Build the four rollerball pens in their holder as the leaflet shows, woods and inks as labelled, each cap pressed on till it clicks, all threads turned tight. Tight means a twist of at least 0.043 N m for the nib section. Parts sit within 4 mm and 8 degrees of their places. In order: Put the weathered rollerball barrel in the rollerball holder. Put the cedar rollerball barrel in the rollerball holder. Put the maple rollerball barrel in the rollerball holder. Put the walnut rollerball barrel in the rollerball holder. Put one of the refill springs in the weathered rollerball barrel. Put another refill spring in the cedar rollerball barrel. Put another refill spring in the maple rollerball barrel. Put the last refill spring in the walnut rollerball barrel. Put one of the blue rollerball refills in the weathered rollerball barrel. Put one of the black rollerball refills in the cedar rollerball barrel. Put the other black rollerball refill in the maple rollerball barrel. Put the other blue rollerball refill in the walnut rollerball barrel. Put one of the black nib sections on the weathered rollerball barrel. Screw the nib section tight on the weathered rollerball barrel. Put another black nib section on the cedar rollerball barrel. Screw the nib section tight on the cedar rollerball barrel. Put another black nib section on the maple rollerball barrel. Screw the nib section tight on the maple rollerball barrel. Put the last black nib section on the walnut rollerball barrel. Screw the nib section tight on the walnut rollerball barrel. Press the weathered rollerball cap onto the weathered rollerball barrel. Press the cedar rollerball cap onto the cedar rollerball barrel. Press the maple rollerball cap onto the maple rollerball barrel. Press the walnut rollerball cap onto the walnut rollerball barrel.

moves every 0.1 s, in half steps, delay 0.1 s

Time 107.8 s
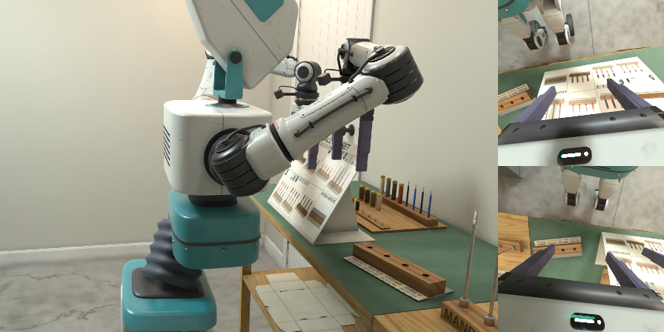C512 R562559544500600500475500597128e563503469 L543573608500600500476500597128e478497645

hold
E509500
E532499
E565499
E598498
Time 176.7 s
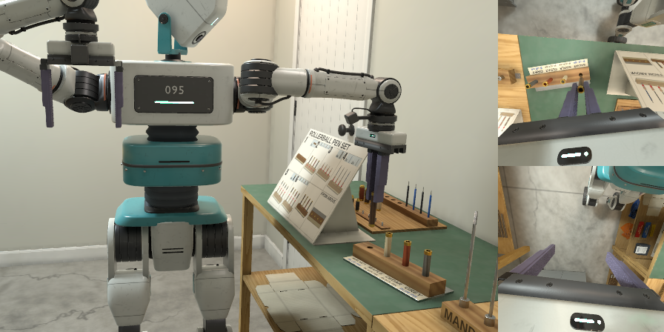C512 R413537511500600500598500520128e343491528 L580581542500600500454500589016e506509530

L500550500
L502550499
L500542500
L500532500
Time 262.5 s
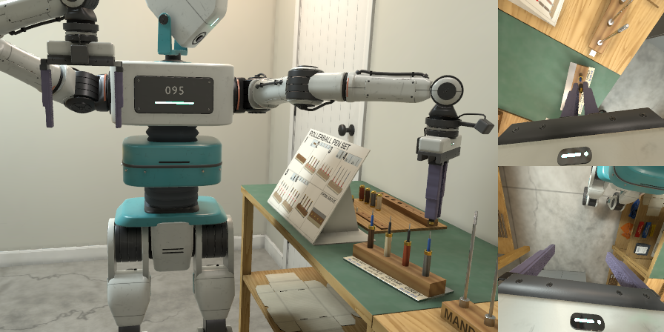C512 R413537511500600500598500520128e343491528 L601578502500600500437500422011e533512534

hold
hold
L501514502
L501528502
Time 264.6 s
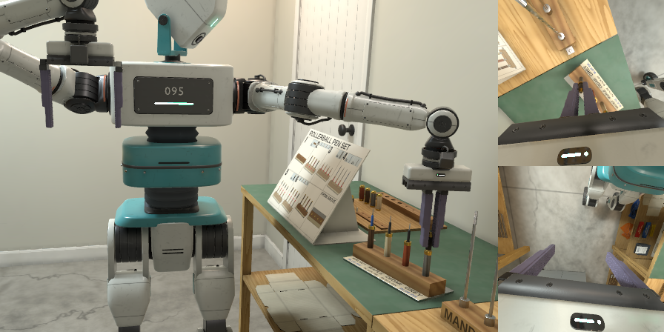C512 R413537511500600500598500520128e343491528 L601594502501600500400501505011e533520533

L500506500500606500500e500498500
L502506499502608499500
L502506499502608499500
L501506502500608500500e500496500
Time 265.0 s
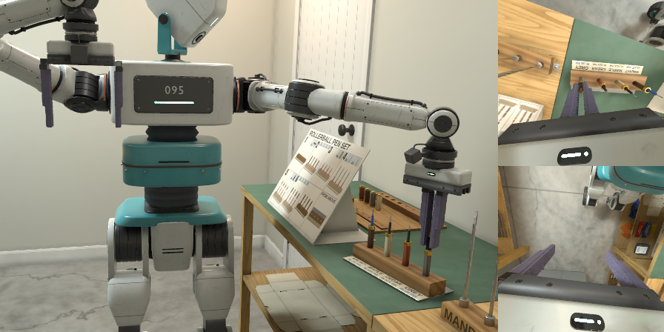C512 R413536511500600500598500520128e343491528 L601594502500600500443500582011e533520533

L501506502500606500500
L502506499500606500500
L502506499502608499500e503498501
L500506500502608499500
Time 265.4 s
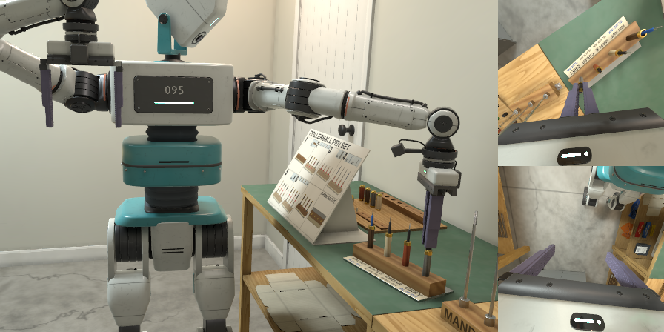C512 R413536511500600500598500520128e343491528 L601594502500600500519500598011e533519534

L500506500500608500500e498496501
L500506500500606500500
L502506499500606500500e501494502
L500506500500608500500
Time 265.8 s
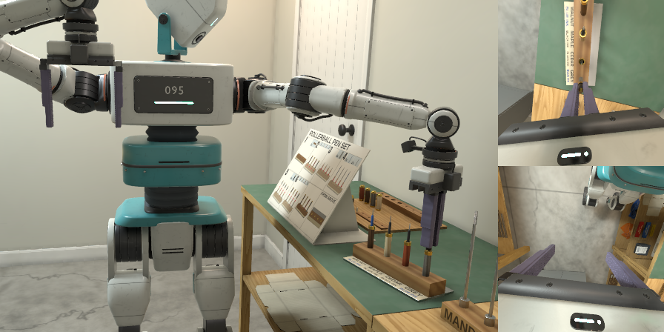C512 R413536511500600500598500520128e343491528 L601594502500600500584500554011e533518534

L500506500500608500500
L500506500500608500500e498496501
L500506500500608500500
L500506500500606500500e501492502
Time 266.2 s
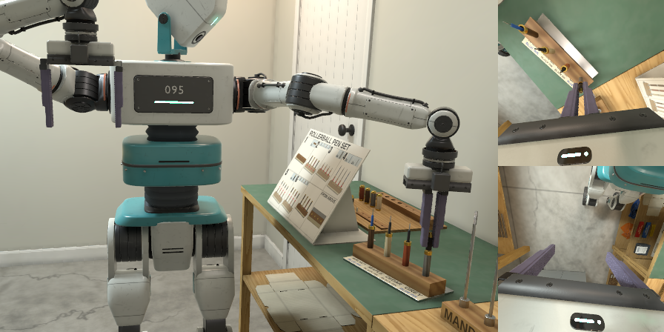C512 R413536511500600500598500520128e343491528 L601594502500600500597500475011e534517534

L500506500500606500500
L500506500500608500500
L500506500500608500500e503492501
L500506500500606500500
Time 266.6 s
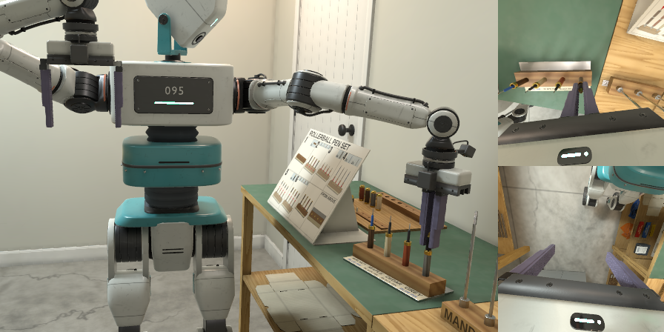C512 R413536511500600500598500520128e343491528 L601594502500600500549500413011e534515534

L500506500500600500510
L500506500500562500500
L500506500500522500500
hold
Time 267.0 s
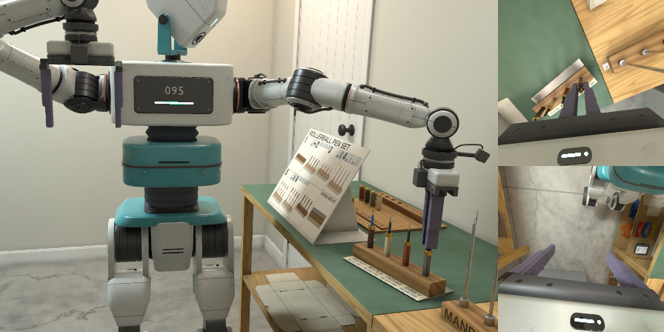C512 R413536511500600500598500520128e343491528 L601595502500600500494500400021e534514534

L500500500500494500500
L500498500500456500500e504496501
L500498500500414500500
L500496500500396500500
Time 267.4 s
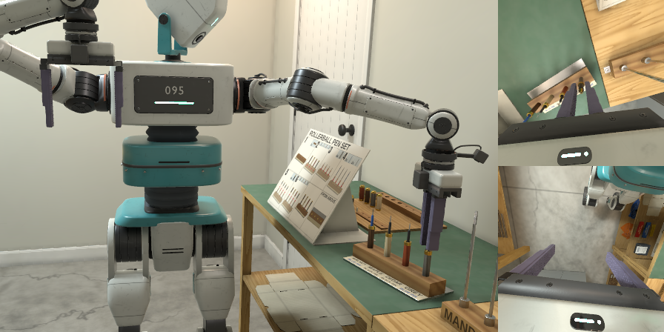C512 R413536511500600500598500520128e343491528 L601595502500600500508500400021e534514534

L500498500500394500500
L500498500500394500500e502502499
L500498500500394500500
L499498498500394500500
